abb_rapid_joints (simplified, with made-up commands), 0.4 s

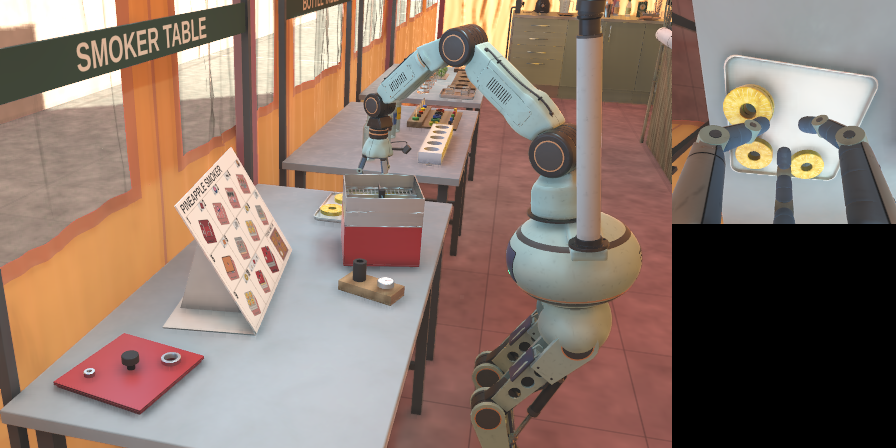R joints 29 39 86 5 48 -99, 480 -275 90, -1 1 -100, 39 92 0, 39, tips 0 -27 147, 24 14 147, -23 14 147. Torso joints 270. Base. Camera 149 1821 785, 20 -91 -37, -97 -22 2
MoveAbsJ [28.9,39.3,85.7,5.5,48.5,-99.5], v10, fine, tool0;
g_MoveTo 38.6;
Set_thumb [0.0,-27.3,146.6];
Set_index [23.6,13.7,146.7];
Set_middle [-23.5,13.7,146.6];
Set_torso [269.8];
Set_base [0.0,0.0,0.0];

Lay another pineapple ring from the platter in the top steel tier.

MoveAbsJ [30.9,44.5,80.5,5.4,48.2,-98.1], v150, fine, tool0;
g_MoveTo 38.5;
Set_thumb [0.0,-28.0,146.6];
Set_index [23.8,14.0,146.6];
Set_base [0.1,-0.1,0.0];
